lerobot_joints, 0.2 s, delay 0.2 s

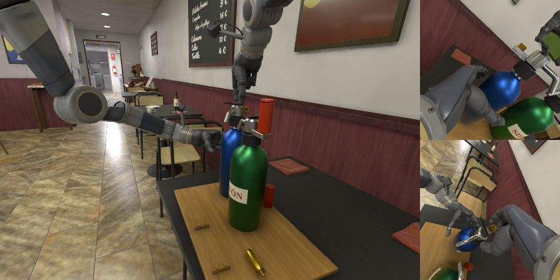R joints 32 94 -106 86 86 -36 15, 560 -49 336, 2 1 -100, 71 70 3, 35, tips 14 12 124, 15 81 125, 7 44 70, -10 41 62, -21 39 57. L joints -8 29 18 34 82 -65 -34, 560 -17 174, -18 -96 -21, -98 18 0, 96, tips 15 20 119, 21 -113 120, 4 -113 121, -13 -114 118, -28 -111 98. Torso joints 717. Base. Camera 33 -382 409, 73 61 -32, 65 -76 2
{"right_j1.pos": 31.8, "right_j2.pos": 94.5, "right_j3.pos": -106.3, "right_j4.pos": 86.4, "right_j5.pos": 85.6, "right_j6.pos": -36.3, "right_j7.pos": 14.6, "right_grip.pos": 37, "right_thumb_x.pos": 14.3, "right_thumb_y.pos": 12.2, "right_thumb_z.pos": 124.0, "right_index_x.pos": 15.0, "right_index_y.pos": 80.6, "right_index_z.pos": 125.2, "right_middle_x.pos": 6.6, "right_middle_y.pos": 44.2, "right_middle_z.pos": 70.4, "right_ring_x.pos": -10.0, "right_ring_y.pos": 40.7, "right_ring_z.pos": 62.5, "right_little_x.pos": -21.4, "right_little_y.pos": 39.1, "right_little_z.pos": 56.8, "left_j1.pos": -7.9, "left_j2.pos": 29.5, "left_j3.pos": 18.4, "left_j4.pos": 33.7, "left_j5.pos": 82.4, "left_j6.pos": -64.8, "left_j7.pos": -34.0, "left_grip.pos": 100, "left_thumb_x.pos": 15.0, "left_thumb_y.pos": 19.7, "left_thumb_z.pos": 119.1, "left_index_x.pos": 21.0, "left_index_y.pos": -113.1, "left_index_z.pos": 120.2, "left_middle_x.pos": 4.0, "left_middle_y.pos": -113.2, "left_middle_z.pos": 121.4, "left_ring_x.pos": -12.6, "left_ring_y.pos": -114.0, "left_ring_z.pos": 117.5, "left_little_x.pos": -28.1, "left_little_y.pos": -110.8, "left_little_z.pos": 97.8, "t1.pos": 716.6, "forward.pos": 0.0, "left.pos": 0.0, "turn_left.pos": 0.0}

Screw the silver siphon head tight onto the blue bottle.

{"right_j1.pos": 32.3, "right_j2.pos": 95.7, "right_j3.pos": -104.6, "right_j4.pos": 86.9, "right_j5.pos": 87.1, "right_j6.pos": -38.0, "right_j7.pos": 13.9, "right_grip.pos": 36, "right_thumb_x.pos": 14.4, "right_thumb_y.pos": 11.8, "right_thumb_z.pos": 124.0, "right_index_x.pos": 15.0, "right_index_y.pos": 81.6, "right_index_z.pos": 125.2, "right_middle_x.pos": 6.5, "right_middle_y.pos": 43.1, "right_middle_z.pos": 73.6, "right_ring_x.pos": -9.9, "right_ring_y.pos": 39.7, "right_ring_z.pos": 66.0, "right_little_x.pos": -21.4, "right_little_y.pos": 39.1, "right_little_z.pos": 58.8, "left_j1.pos": -7.9, "left_j2.pos": 29.5, "left_j3.pos": 18.4, "left_j4.pos": 33.7, "left_j5.pos": 82.3, "left_j6.pos": -64.7, "left_j7.pos": -34.0, "left_grip.pos": 100, "left_thumb_x.pos": 15.6, "left_thumb_y.pos": 18.8, "left_thumb_z.pos": 119.0, "left_index_x.pos": 20.9, "left_index_y.pos": -113.0, "left_index_z.pos": 120.2, "left_middle_x.pos": 4.0, "left_middle_y.pos": -113.6, "left_middle_z.pos": 121.1, "left_ring_x.pos": -12.7, "left_ring_y.pos": -114.0, "left_ring_z.pos": 117.6, "left_little_x.pos": -28.0, "left_little_y.pos": -111.4, "left_little_z.pos": 97.2, "t1.pos": 716.7, "forward.pos": 0.0, "left.pos": 0.0, "turn_left.pos": 0.0}
